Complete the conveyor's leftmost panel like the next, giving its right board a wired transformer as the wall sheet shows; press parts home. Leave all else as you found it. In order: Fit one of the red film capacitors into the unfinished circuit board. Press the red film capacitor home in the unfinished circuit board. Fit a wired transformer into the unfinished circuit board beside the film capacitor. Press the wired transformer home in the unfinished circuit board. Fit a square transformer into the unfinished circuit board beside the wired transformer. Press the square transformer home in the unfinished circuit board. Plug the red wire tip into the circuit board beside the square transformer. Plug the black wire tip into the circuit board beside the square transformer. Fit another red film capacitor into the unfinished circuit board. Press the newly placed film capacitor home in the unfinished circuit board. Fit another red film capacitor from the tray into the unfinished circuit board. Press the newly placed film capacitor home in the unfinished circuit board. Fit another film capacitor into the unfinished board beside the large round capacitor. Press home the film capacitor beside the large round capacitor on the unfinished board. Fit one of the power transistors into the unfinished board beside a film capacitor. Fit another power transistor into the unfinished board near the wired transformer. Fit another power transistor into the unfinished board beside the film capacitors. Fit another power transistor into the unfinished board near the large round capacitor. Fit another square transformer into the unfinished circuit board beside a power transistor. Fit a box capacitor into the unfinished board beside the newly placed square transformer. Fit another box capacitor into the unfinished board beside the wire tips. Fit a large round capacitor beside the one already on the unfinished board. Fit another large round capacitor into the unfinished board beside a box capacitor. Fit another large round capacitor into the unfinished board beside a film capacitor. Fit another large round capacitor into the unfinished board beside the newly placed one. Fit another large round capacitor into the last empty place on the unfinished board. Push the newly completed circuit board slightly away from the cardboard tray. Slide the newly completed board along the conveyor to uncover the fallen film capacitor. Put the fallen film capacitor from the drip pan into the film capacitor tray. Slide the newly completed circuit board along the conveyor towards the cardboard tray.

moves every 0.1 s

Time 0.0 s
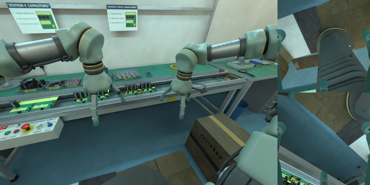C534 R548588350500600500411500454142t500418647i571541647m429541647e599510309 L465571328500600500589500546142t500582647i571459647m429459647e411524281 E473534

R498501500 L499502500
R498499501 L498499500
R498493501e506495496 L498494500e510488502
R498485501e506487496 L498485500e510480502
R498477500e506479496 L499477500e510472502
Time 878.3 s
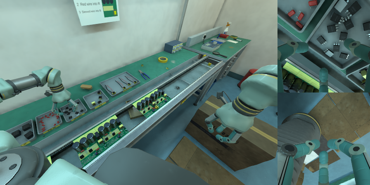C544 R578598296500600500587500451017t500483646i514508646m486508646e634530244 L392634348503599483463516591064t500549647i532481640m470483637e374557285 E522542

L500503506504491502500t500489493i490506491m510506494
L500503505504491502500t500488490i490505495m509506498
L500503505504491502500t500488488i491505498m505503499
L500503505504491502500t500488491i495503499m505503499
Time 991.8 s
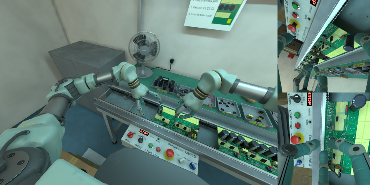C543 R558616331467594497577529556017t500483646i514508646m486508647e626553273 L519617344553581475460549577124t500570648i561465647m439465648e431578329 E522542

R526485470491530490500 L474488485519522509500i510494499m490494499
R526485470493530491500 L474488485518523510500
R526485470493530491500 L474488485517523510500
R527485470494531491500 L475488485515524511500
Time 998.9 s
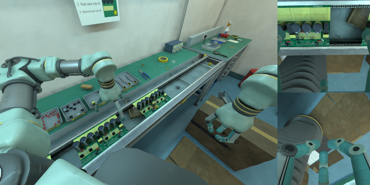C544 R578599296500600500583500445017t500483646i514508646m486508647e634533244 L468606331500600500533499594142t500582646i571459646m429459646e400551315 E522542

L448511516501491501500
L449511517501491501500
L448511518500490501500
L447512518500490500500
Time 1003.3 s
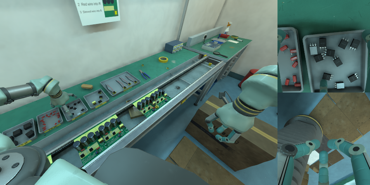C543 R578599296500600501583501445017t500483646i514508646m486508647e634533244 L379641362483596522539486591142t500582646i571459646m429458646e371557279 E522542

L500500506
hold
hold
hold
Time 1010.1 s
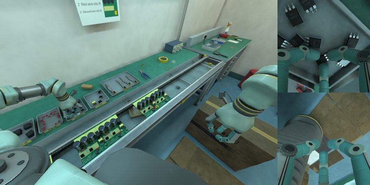C543 R578599296500600501583501445017t500483646i514508646m486508647e634533244 L392649353500600500594500535016t500516633i515492633m486492633e374559285 E522542

Lt500501500i498500499m501500499
L501502498t500499498i496502497m504502497
Lt500498497i493504495m507504495
Li493503496m507503496
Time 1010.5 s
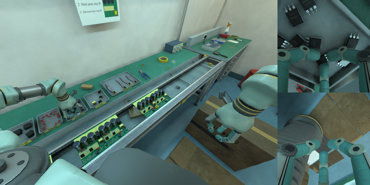C543 R578599296500600501583501445017t500483646i514508646m486508647e634533244 L392650353500600500594500535015t500515632i515493633m485493633e374559286 E522542

hold
hold
Li493500497
hold
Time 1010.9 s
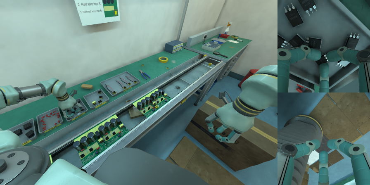C543 R578599296500600501583501445017t500483646i514508646m486508647e634533244 L392650353500600500594500535015t500514632i514494632m485493633e374559286 E522542

hold
hold
R499498500502499503500 L501496497
R496494502503498505500 L501492497
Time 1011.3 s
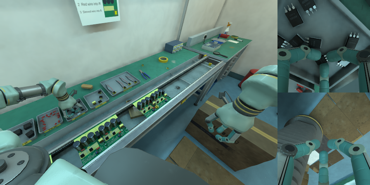C544 R578598296499600501584502445017t500483646i514508646m486508647e635534244 L392649353500600500594500535014t500514631i514494633m485493633e374559285 E522542

R495491502503498507500 L500484497
R494490502503498507500 L501478497
R494491502503498508500 L501474497
R494491503503498508500 L506473497i492499496
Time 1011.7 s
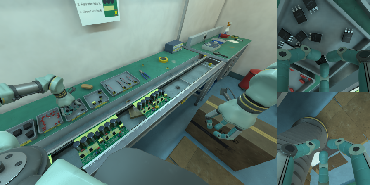C544 R575595298490599505584511448017t500483646i514508646m486508647e636535242 L392642353500600500594500535014t500514631i514494633m485493633e373558283 E522542

R494492503503498508500 L519470493
R494491503504498507500 L534467490500499500500
R494492503504498507500 L546467487499495499500
R494491503504498507500 L552470486498490497500
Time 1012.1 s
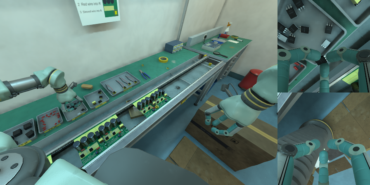C544 R573591300480598509584521451017t500483646i514508646m486508647e637536240 L402630351500600500593500537014t500514631i514493632m485493633e372556282 E522542

R494492502503498508500 L555474485497482495500t500499500m508503495
R494491503503498508500 L557477485495475493500
R494491503503498508500 L557479485494470492500
R494491503504498507500 L557480485493469492500
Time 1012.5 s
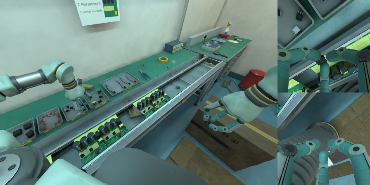C543 R570587302471595512583531454017t500483646i514508646m486508647e638538239 L423621346508600496579495562014t500514632i514493632m485493633e375556287 E522542

R494492503504498507500 L557480484492469492500
R494492502504498507500 L558479484491469492500
R494491502504498508500 L558479484490469493500e523504534
R494491502504498508500 L558480484489469493500e525503534
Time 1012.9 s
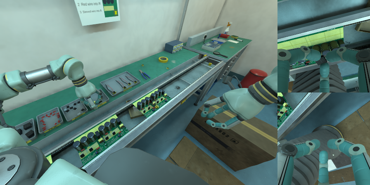C544 R567584304462591516581541458017t500483646i514508646m486508647e639540237 L444613341520598492548497588014t500514632i514493632m485493633e379557294 E522542

R493491503504498508500 L558480484488469494500
R493491503504498507500 L558479484487469494500t500500499m509503494
R493491503504498507500 L558479485486470494500
R494491503504498507500 L558480484486470495500
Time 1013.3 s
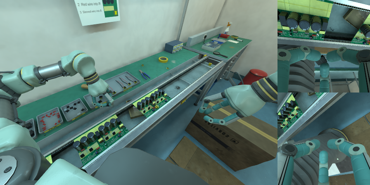C543 R564580306454586519578550462017t500483646i514508646m486508647e640542237 L465605336532594487512510599015t500514631i514493632m485493633e387558304 E522542

R494492503504498507500 L558480484485470495500
R494491503504498507500 L558480484484471496500
R494491502505498508500 L558479484483472496500t500500501
R494491502505499508500 L558480484482472496500
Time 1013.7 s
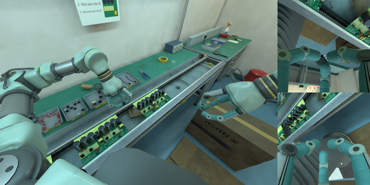C544 R561576308445581522574559467017t500483646i514508646m486508647e640545236 L486598331543589482477529593015t500514631i514493632m485494633e398560314 E522542

R494492502504499508500 L558479483481472496500
R494492503504498507500 L558480483480473497500
R493494503504498507500 L558480484480473497500m510501495
R493496503505498507500 L558480484479474498500e542509520
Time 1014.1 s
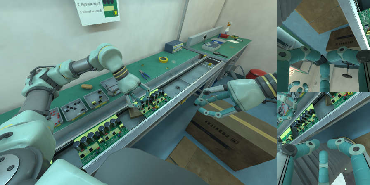C544 R558573310438574525569567471017t500483646i514508646m486508647e640547236 L508590325553582478450551570015t500515632i514493632m485494633e412564324 E522542

R491501502 L558480484478475498500e540508517
R490504502 L558481484478476499500
R490507502501500501500 L557488483480478499500
R490509502 L554497483483482499500
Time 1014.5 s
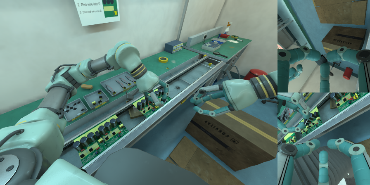C544 R554574311435571526566570474017t500483646i514508646m486508647e640550238 L529583320562574475435567535015t500514632i514493632m485494633e430566330 E522542

R493509502 L543509484489489499500
R495507501 L530515487
R497505499 L515514491498498500500
hold
